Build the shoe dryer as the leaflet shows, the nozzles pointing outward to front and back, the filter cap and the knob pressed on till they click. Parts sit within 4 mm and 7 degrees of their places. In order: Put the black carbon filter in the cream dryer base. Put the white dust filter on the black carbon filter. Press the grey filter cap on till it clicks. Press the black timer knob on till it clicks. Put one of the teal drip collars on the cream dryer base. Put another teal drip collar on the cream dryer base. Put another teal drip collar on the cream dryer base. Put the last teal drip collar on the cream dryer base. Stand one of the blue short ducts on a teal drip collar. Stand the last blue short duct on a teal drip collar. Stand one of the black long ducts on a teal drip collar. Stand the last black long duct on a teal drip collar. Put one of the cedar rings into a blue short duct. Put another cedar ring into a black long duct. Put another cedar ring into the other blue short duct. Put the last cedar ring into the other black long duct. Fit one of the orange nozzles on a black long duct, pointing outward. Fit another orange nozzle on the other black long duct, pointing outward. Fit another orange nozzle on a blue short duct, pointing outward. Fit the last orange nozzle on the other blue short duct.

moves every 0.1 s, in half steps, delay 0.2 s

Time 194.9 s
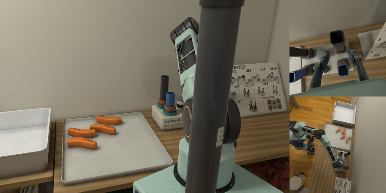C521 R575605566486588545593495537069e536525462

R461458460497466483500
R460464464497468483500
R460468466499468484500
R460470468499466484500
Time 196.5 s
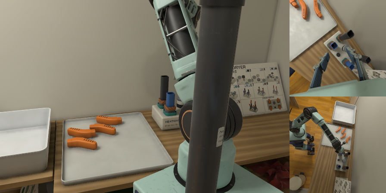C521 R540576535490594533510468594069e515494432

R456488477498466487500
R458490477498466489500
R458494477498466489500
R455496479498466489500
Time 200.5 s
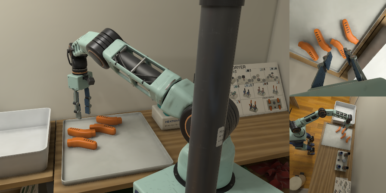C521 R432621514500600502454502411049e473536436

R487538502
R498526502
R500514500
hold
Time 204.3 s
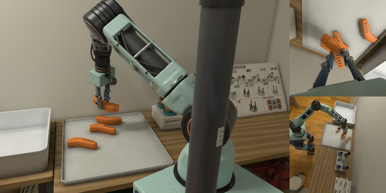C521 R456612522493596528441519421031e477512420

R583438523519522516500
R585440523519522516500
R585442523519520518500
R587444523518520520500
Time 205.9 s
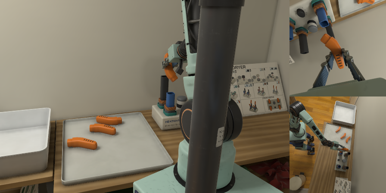C521 R534570541476549584403492477031e530482416

R589494524518508530500
R591498522518508530500
R591500522518508532500
R589506522518506532500
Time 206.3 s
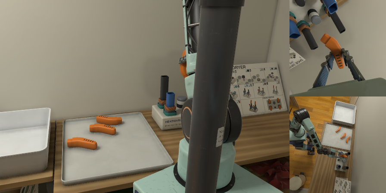C521 R554568546474531591405473482031e535488428

R589514522518504532500
R586532521518504530500
R576548519515502525500
R551556512511502518500
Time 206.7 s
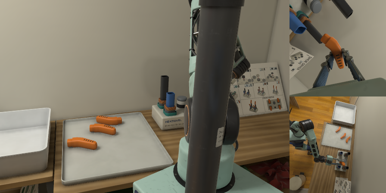C521 R574569551472512595414453481031e547499443

R526556505
R506544501502502502500
R500530500
R500514500
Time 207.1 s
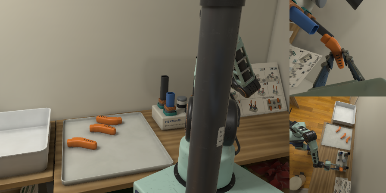C521 R585579554472501596421443477031e557514454

R500504500
R498502500
hold
hold
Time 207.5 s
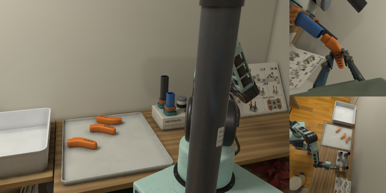C521 R586585554473500596421443478031e558517456

R500500500
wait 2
R500504500
R500510500502500502500
R502514502
R502514502
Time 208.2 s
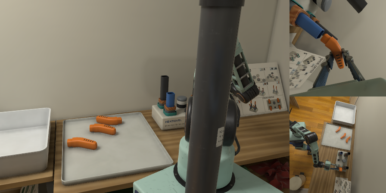C521 R586585554473500596421443478031e558517456

R500512500
R500512498
R500516500
R500520500
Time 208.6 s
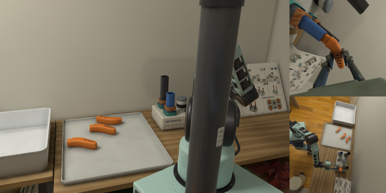C521 R586588554473499596421443477031e559520457

R500520500
R500518500
R500512500
hold
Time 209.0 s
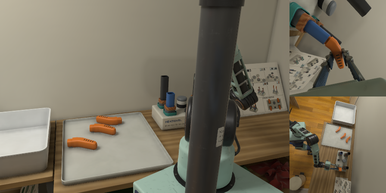C521 R586592554473499596421443477031e560522459

hold
R500504500498500500520
hold
hold
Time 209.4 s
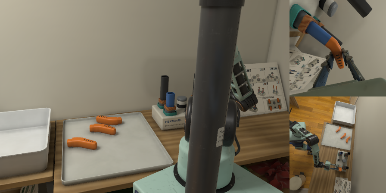C521 R586593554473499596421443477031e560523459

hold
hold
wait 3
R505498483498504500500
R509498467494506499500
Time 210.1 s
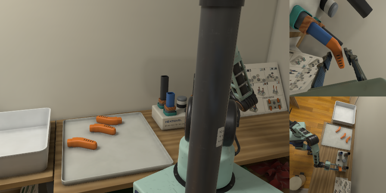C521 R586594554473500596421443478051e560523459

R506492471488512498500
R503490484480520498500
R497488493476524497500
R496488497474526497500
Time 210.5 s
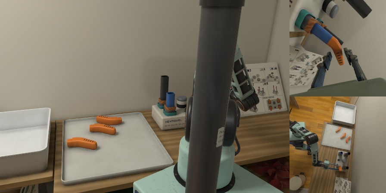C521 R587593549478505597420442485051e558518456

R498488502474526497500
R495488503474526497500
R495488505474528497500
R495486505476528495500
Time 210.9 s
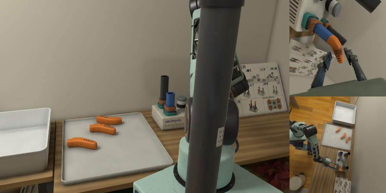C521 R587590548497523597418443510051e546504448

R495486507476528495500
R496486509474528497500
R494488509474528497500
R496490507476528495500
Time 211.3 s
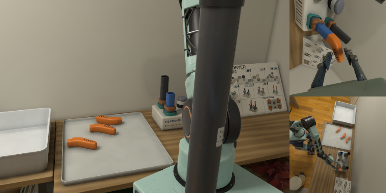C521 R586588549517539590422450537051e536496440

R494488509476528495500
R494488509476528495500
R494488509476528495500
R494490509476528495500
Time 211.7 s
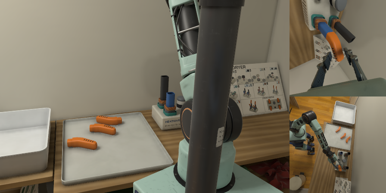C521 R585585551535554576431460560051e525495437

R494492509476528495500
R495492507479530494500e457550534
R495494507479530494500e466556540
R494496509479528494500
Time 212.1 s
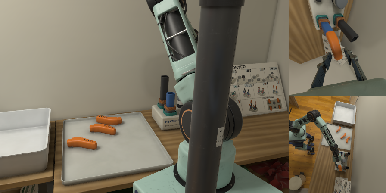C521 R584582553551565557444475579051e514501440

R496498507479528494500
R497504505479526494500
R495516503483520495500
R498526502488514498500
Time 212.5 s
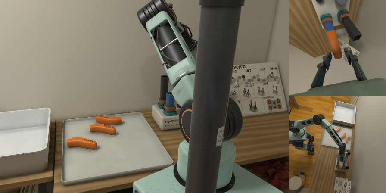C521 R582581555564570533463490592051e510514450

R502528502
R502522500
R500512500500500498500
R500504500
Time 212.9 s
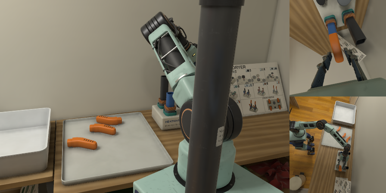C521 R581585556568571519473500596051e513524457

R500502500500500500500
hold
hold
hold
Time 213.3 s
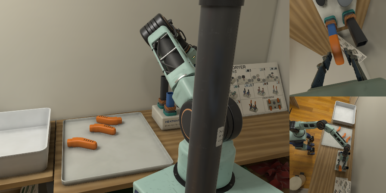C521 R581587556569570519473500596051e512525458

R502512498
R505524497
R502528498
R500526500500498500500
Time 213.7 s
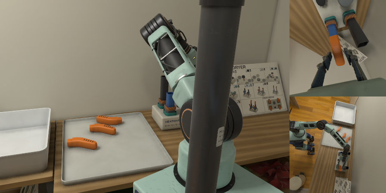C521 R582589555568570519473500596051e512525458

R500522500
R500516500
R500510500
hold
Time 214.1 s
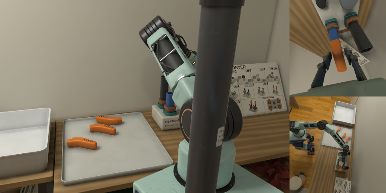C521 R582594555568570520472500596051e511526458

hold
R500500500500500500460
R500500500500500500460
R500500500500500500460
R500500500500500500460
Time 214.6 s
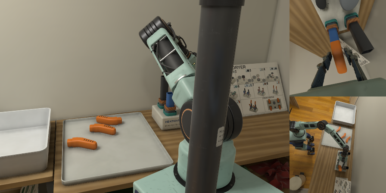C521 R582595555568570520472500596051e511527459

R500500500500500500464
hold
hold
hold
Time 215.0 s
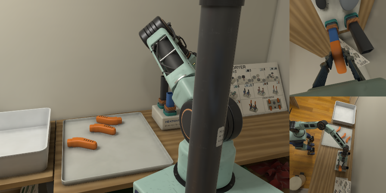C521 R582595555568570520472500596035e511527458

R500476500
R500454500502502500500
R498446502509508504500
R499454504517514507500
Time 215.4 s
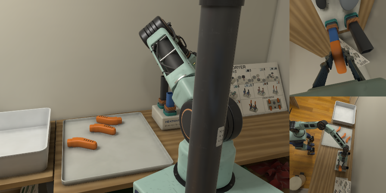C521 R582594555568570520472500596035e511526458

R499466506522518511500
R499478506526520513500e499492496
R499486506526522513500
R497488505526522515500
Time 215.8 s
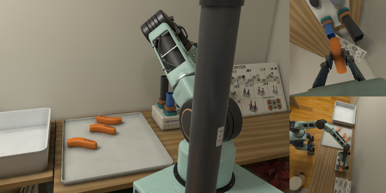C521 R582583556566571522481488597035e513522456

R499488506526522515500
R499490506526522515500
R499492506526524515500
R497492505524524515500
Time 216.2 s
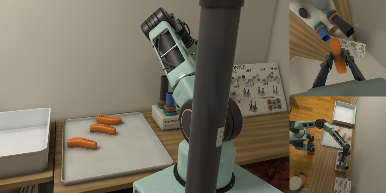C521 R581580557562574526500467595035e513520455

R497492505524522515500
R499492506523522517500
R499492506523524517500
R499492506523524517500
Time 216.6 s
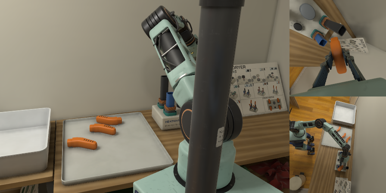C521 R581579558559575528518453587035e513519455

R497492505523522517500
R497492505523524517500
R499494506521524518500
R498496508521524518500
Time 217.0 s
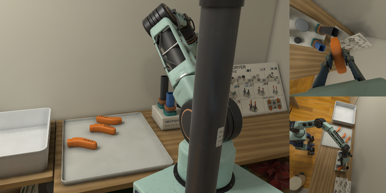C521 R581577560554577533541441570035e514517454

R499494506521524518500
R499492504521524518500e496498499
R499494506521524518500e498498500
R497496505519524518500
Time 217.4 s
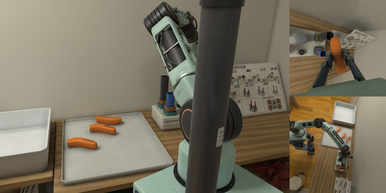C521 R580576561550579536561439550035e515516453

R497494505518524520500
R499492506518524520500
R499494506518524520500
R499494506518526520500
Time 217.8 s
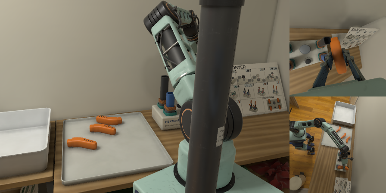C521 R580575562545580539577443528035e515515453

R499494506518526520500
R497494505518524522500
R497496505518524522500
R497496505516524522500
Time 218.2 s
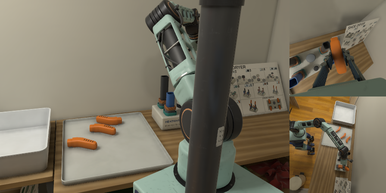C521 R579573564541581542588453504035e516514453

R499496506514524521500
R499494506514526523500
R499494506516526524500
R499494506516524524500
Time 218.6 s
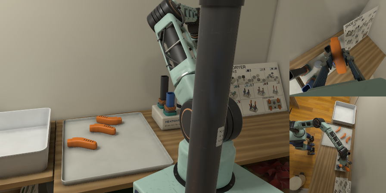C521 R579572565536581546593469482035e518513453

R497496505514524523500e500504502
R499496506514526523500
R496496507514526523500
R499494506514526523500
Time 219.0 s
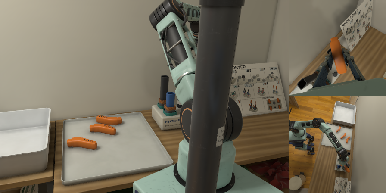C521 R579571566530582549592489461035e519513453

R497494505512524523500
R497496505511524525500
R499496506511526525500
R499496504511526525500
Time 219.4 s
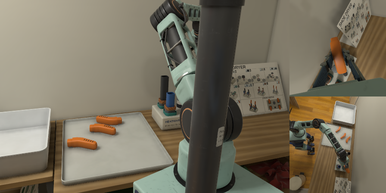C521 R578570568526582551582509444035e520513453

R497496505511524525500
R497494505511524525500
R499494506509526524500
R499496506509526526500
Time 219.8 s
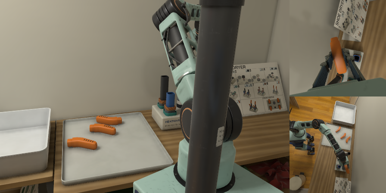C521 R578569569520581554567529431035e522513453

R499496506507524526500
R499496506507524526500
R499496506507524526500
R499496506507526526500
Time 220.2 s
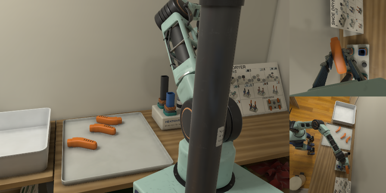C521 R577568570516581556545545423035e524513454

R499496506509526526500
R497496504507524526500
R497496505507524528500
R497496505505524527500
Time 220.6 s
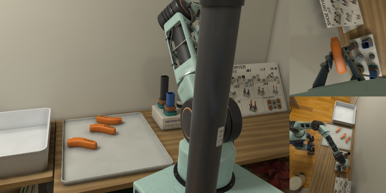C521 R577568572511580559519556420035e526513454

R499498506505524527500
R499496506505524527500
R499496506505524527500
R497496505505524527500
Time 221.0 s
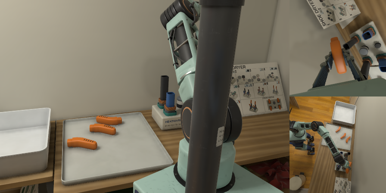C521 R577567573506580560496561421035e528513454

R497496505503524527500
R499496506502524529500
R499498506502524529500e509506506
R499498506502522529500
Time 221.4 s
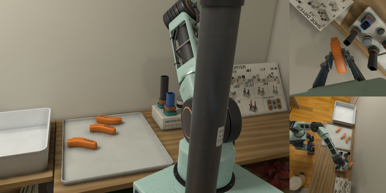C521 R576566574500578563465559427035e530513455

R499498506500522529500
R499498504500524529500
R497498505500524529500
R497498505500522529500
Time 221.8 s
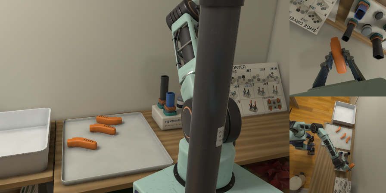C521 R576566575494576564441549436035e533514456

R499498506498522528500
R499500506498522528500
R497502505498522530500
R499502504498520528500
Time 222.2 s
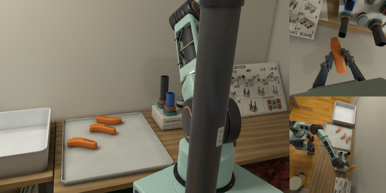C521 R575565576490575566423536447035e535514456

R502500502499514516500
hold
R498498502500500500500
R500500500
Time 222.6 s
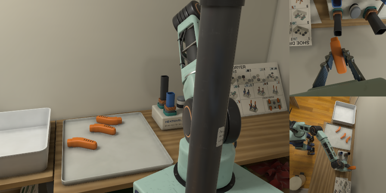C521 R575566577485573567410518460035e538515457

R500502500500502502500
R498502502500510512500
R497504504498516522500
R501514504497516524500
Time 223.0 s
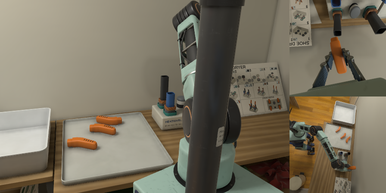C521 R575566578485573567409517461035e538515457

R501522504498512518500
R500524502500506510500e496510507
R498520500500502502500
R498514500
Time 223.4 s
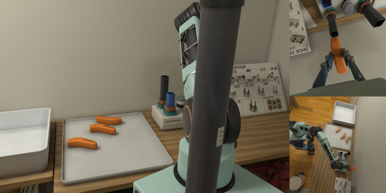C521 R575569578481571568404502471035e539516458

hold
hold
hold
hold
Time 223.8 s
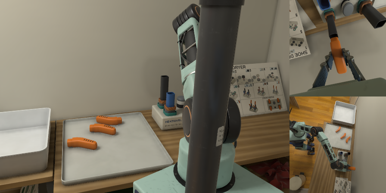C521 R575572578481571568404501472035e538517458

R502506500500500502500
R502510500498500502500
R502512500
R502512500
R500514500
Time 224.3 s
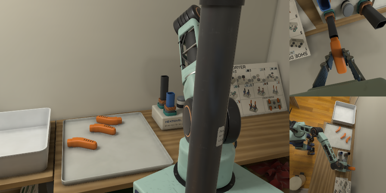C521 R575573579481572567404500472035e539518459

R500514500
R498518500
R498520500
R500522500
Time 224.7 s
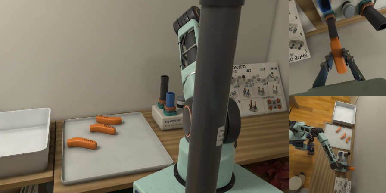C521 R575576579481572567404500472035e539519459

R500520500
R502512498
hold
R500504500
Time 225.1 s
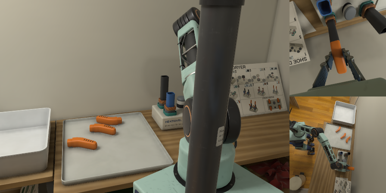C521 R575580579481571567404500472035e538520460

hold
R500504500500500502519
hold
hold
hold
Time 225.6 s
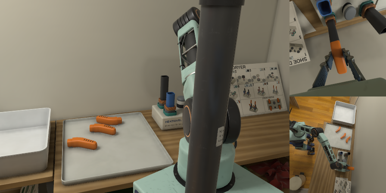C521 R575581578480571567404500472040e539520460

hold
hold
R503482484
R505464464498500498500
R501446445499498496500
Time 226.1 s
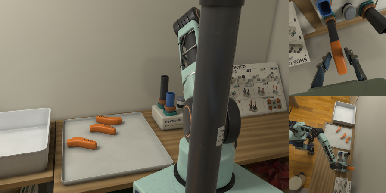C521 R575581578480571567404500472054e539520460

R486444436497494495500
R456458434491488492500e456450457
R426478440488484487500e445462460
R405502457487480485500e441476468
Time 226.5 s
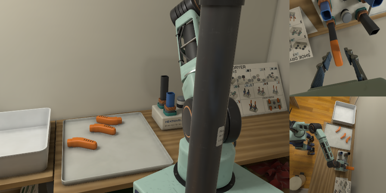C521 R575571568481572567404502470054e534509452

R398518472487478485500e445490479
R399530484486480487500e447502488
R396534488488480487495e451508492
R398536490488478487500e454514495
